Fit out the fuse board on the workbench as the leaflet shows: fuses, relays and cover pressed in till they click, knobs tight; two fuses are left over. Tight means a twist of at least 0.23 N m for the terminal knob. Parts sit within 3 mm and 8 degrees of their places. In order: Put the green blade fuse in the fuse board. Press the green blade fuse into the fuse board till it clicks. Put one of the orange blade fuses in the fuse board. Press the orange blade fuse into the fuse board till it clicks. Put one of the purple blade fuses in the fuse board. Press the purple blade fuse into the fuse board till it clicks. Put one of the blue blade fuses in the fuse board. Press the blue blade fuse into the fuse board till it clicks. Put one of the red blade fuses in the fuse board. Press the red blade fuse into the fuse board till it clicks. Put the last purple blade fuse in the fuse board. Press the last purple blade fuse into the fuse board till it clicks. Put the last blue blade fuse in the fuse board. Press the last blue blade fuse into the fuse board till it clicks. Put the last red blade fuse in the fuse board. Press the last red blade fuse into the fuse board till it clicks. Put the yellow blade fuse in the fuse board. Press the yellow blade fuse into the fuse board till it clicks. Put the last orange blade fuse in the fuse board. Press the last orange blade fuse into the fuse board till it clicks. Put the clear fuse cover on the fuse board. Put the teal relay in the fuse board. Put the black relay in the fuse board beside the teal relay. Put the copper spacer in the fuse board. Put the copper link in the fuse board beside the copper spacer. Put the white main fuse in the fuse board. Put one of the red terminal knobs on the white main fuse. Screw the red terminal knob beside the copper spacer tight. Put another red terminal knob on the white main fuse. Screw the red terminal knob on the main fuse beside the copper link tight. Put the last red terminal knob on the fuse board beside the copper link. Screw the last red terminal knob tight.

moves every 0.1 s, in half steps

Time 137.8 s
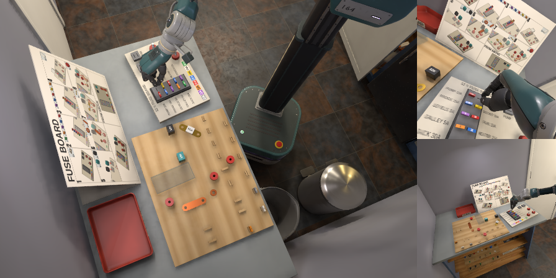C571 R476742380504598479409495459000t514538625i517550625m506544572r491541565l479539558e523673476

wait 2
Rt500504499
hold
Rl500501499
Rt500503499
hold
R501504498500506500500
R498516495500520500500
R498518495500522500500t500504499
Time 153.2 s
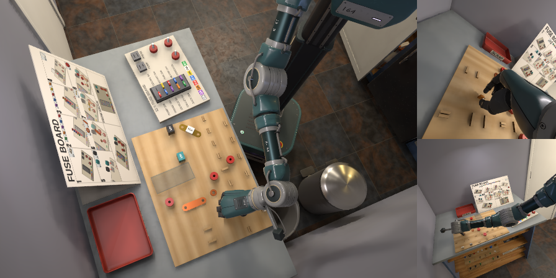C571 R537752275495600499402495482007t515531625i516564626m506544574r490541565l479539559e559696363

R502516501500488500500
R503510502
hold
hold
hold
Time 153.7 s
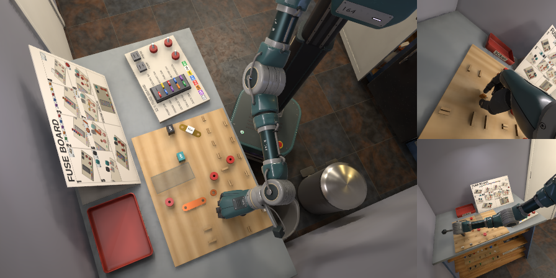C571 R537754275495600499402495479007t515531625i516564626m506544574r490541565l479539559e559698364

Rt500507500i500495500
hold
Rt500507500i501494500
Rt500506500i501494500
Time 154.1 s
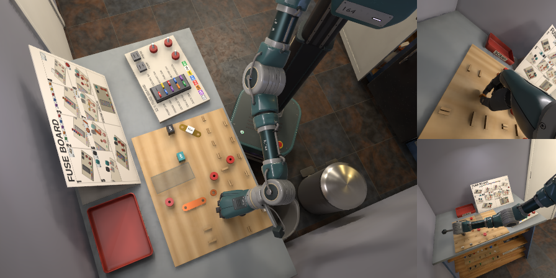C571 R537754275495600499402495479000t515539625i516558626m506544574r490541565l479539559e559698364

Rt500505500i501494500
Rt500504499i500496499
Rt501508497i501493497m500500499r500500499l500500499
Rt501511496i501490496m500500497r500500497l500500497
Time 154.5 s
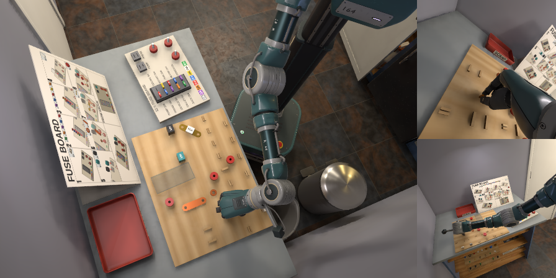C571 R537754275495600499402495479000t515539625i516554626m506544573r490541565l479539559e559698364

R502496501t501513495i501492496l501500497
R503492502t501512496i501494497m500500497r500500497
R503486502i501492496m500500497r500500497l501501498
R503482502i502490496m500500497l500500498
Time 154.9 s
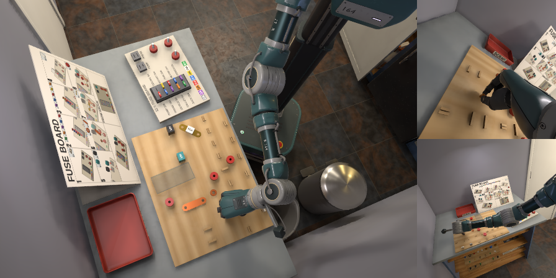C571 R537753275495600499402495479000t515541625i516556626m507544569r490541561l479540555e558698364

R501474503m500500497r500500497l500500498
R501466503m500500497l500500498e487492499
R502470501m500500497r500501497l500501498
R502484501
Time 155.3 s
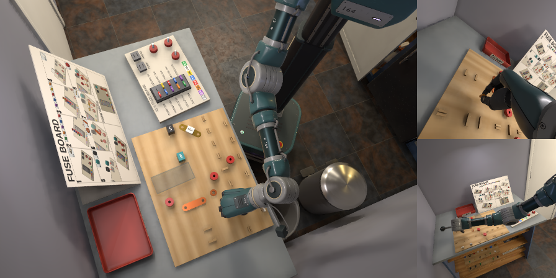C571 R537747275495600499402495479000t515541625i516556626m507544565r490541558l479540553e556697364

Rm500500497l500501498
R503498502t502509497m500501498r499501499
hold
R503488502
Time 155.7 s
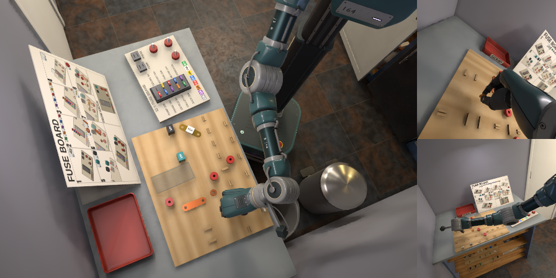C571 R537747275495600499402495479000t515541625i516556626m507545563r490542557l478541551e556697364

R503472502500504500500m500500499r500501499l500501499
R502456513498510499500
R502444533500520500500
R501454564499526502500
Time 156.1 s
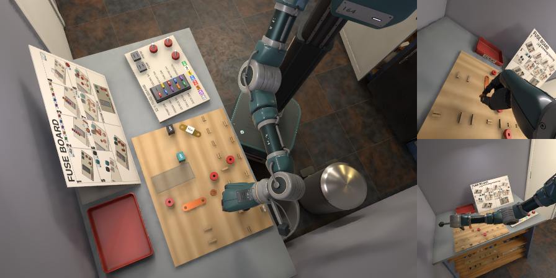C571 R537737279495600499401495488000t515541625i516556626m507545562r490543556l478542550e555697365

R502472591499530502500
R500492610502530501500
R502498616502528501500
R502502616502522501500e514552577
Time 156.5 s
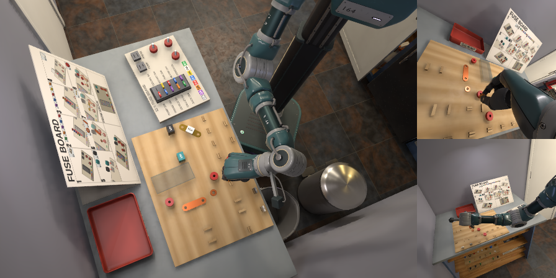C571 R537735301494600499401494508000t515541625i516556626m507545562r490543556l478542550e553706377

R500502615502514501500e551562586
R495504616e556558593
R487504617502498501500e526544601
R479504616502488501500
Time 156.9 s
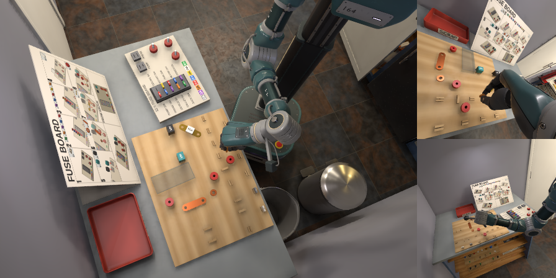C571 R535735325493600500401493510000t515541625i516556626m507545562r490543556l478542550e561717397

R474504616502480501500
R473504609502472501500e491512630
R478502600502466501500e512506630
R480500590501464503500e511496628
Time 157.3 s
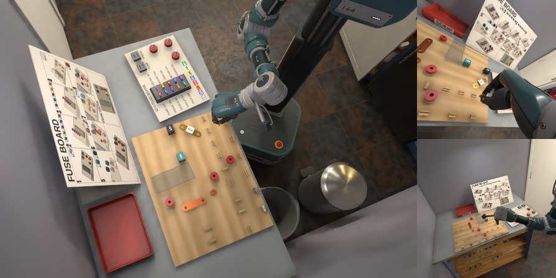C571 R529735347493600499401493488000t515541625i516556626m507545562r490543556l478542550e559720424

R476500580501462503500
R472502571501462503500
R469502563501462503500
R471500557500462500500
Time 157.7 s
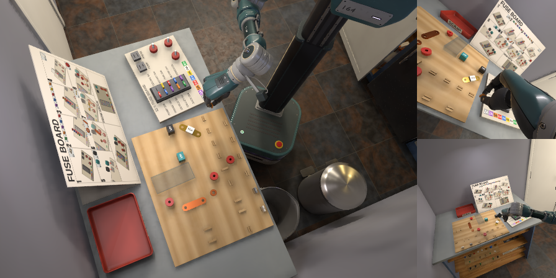C571 R523735362492600497408492461000t515541625i516556626m507545562r490543556l478542550e554714450

R468500553500462500500
R466502548499462502500
R466506545499462502500
R469514540500464500500
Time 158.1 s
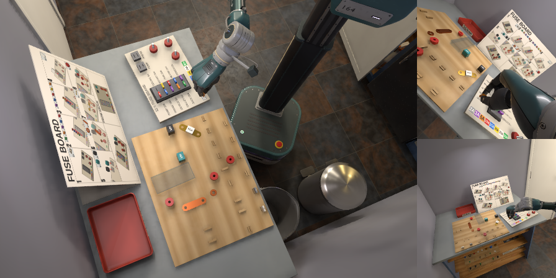C571 R515736372493600495423491437000t515541625i516556626m507545562r490543556l478542550e545699471

R471524536500464500500
R476534526500462500500
R488544514499462502500
R497544505499470502500
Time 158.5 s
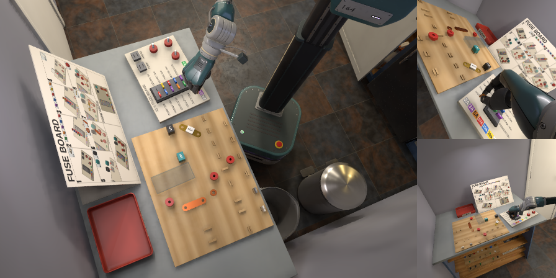C571 R511744376494600493443491419000t515541625i516556626m507545562r490543556l478542550e538684481

R502536501500484500500
R503522499500494500500
R504510497
R503502499
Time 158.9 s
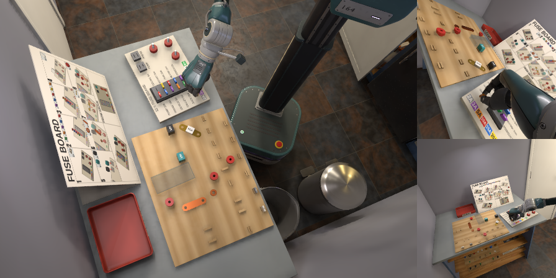C571 R511748376495600492447491416000t515541625i516556626m507545562r490543556l478542550e537683481

hold
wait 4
R502500497
hold
hold
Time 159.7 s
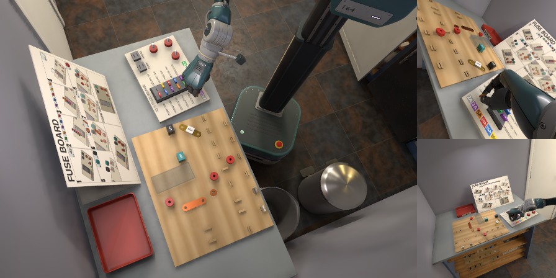C571 R511748376495600492446491416000t515541625i516556626m507545562r490543556l478542550e537683480

R501500498
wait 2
R501506498500498500500
R501512498499498502500t503510497
R501512498
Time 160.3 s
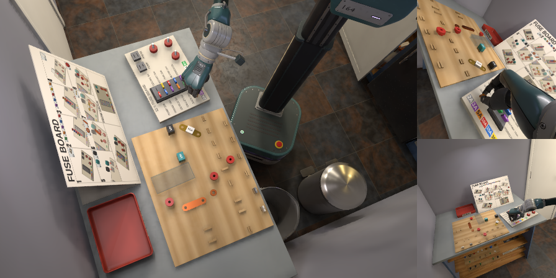C571 R511749376495600492447490416000t515541625i516556626m507545562r490543556l478542550e537683480

R503508499
R503506499
hold
R501502498
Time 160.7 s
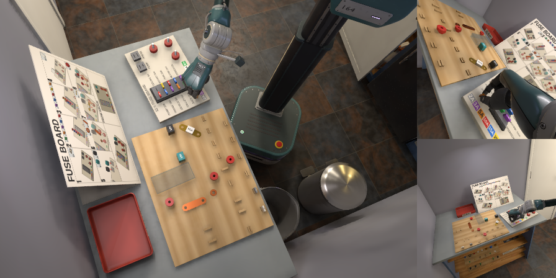C571 R511751376494600492447490416000t516541625i516556626m507545562r490543556l478542550e538684480

hold
hold
hold
Rt501505499i501495499
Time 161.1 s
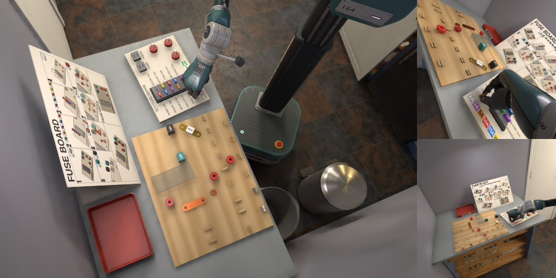C571 R511751376494600492447490416000t516541625i516556626m507545562r490543556l478542550e537684480

Rt500501500i500499500
Rt500499500i500501500
Rt500498500i500501500
Rt500498499i500502499
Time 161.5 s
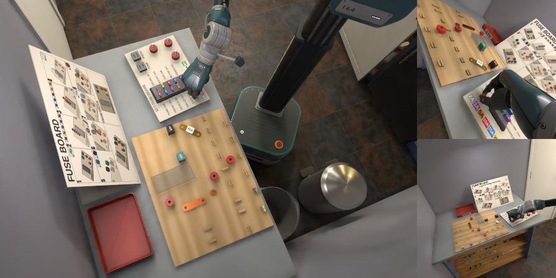C571 R511751376494600492447490416000t516539625i517558626m507545562r490543556l478542550e537684480

Rt500497499i499503499
Rt500493500i499506500m500499504r500500503l500499503
Ri499504500r500499504
Ri500501500m500499508r500498507l501498506
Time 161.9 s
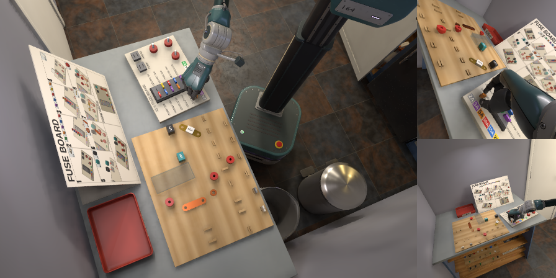C571 R511751376494600492447490416006t515532625i516563626m507544566r490542559l478541553e537684480

Ri500499500l501499503
R503496499r500501503e490490501
R503492499m500500502r500500502l500500502
R503486499m500500502r500500502
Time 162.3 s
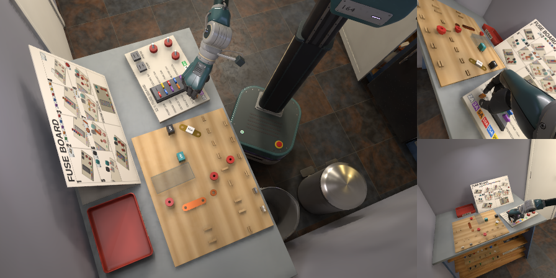C571 R511750376494600492447490416006t515532625i516562626m507543572r490541564l478540557e536683480

R500482500m499500502r500499503
R502480501m499500502r500499501l500500502
R503482499r500499501
R501486498
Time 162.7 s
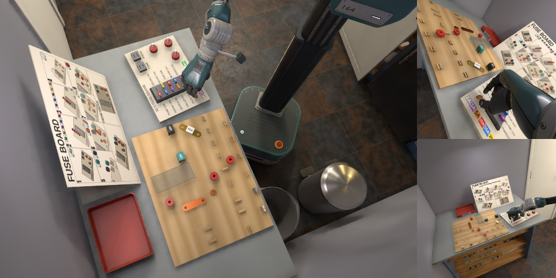C571 R511746376494599492447490416006t515532625i516562626m506543574r490540566l478540559e535681481

R501492498
Rl501499500
hold
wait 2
R505500496508500514500
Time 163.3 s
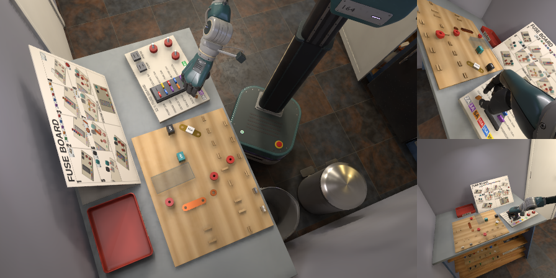C571 R511745376494600492447490416006t515532625i516562626m506543574r490540566l479539559e535681481

R507498495517500528500
R509496491520500534500
R509496491521500532500
R508496493521500532500
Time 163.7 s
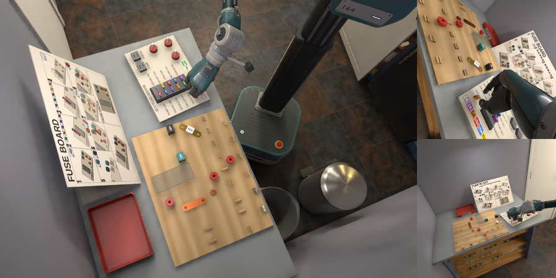C571 R511745375473596505450490414006t515532625i516562626m506543574r490540566l479539559e539689476

R508498493520500534500
R508502493520498534500
R508504493521498532500e507532467
R508504493521500532500e508532465
